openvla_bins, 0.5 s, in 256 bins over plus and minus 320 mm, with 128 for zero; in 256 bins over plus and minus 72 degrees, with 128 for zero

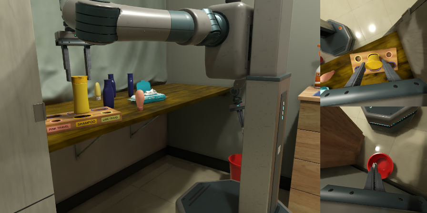R 609 140 1739, 21 98 -4, -86 20 47, 2. L -307 -110 897, 4 98 19, -80 14 -58, 63. Base. Camera 1025, -1 -98 -22

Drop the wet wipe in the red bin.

134 178 142 128 132 129 12 128 128 128 128 128 128 103 128 128 128
